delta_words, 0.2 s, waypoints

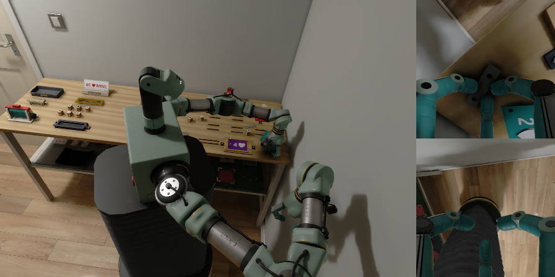R 308 760 413, 0 100 1, -68 1 -73, 36, tips 0 -26 133, 23 13 133, -23 13 133. L 391 985 943, 0 100 0, -96 0 27, 18, tips 0 17 131, 18 -10 133, -13 -5 131. Base. Camera 990, 3 69 72, 100 -5 0

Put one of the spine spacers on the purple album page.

R left 1 away 1 open 1t500499500i499501500m501501500 L left 1 up 40 tipaway 0 close 15t500500500i495503498m502499499
